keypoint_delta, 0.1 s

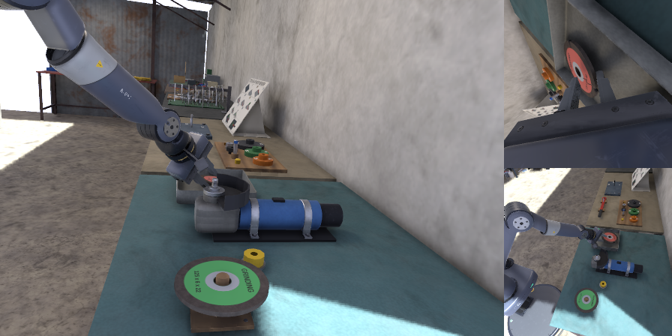R -81 277 852, 43 66 61, -38 75 -55, 30. Camera 320, 3 27 96, 99 -10 0

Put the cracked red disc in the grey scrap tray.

R496498494497508496499499500
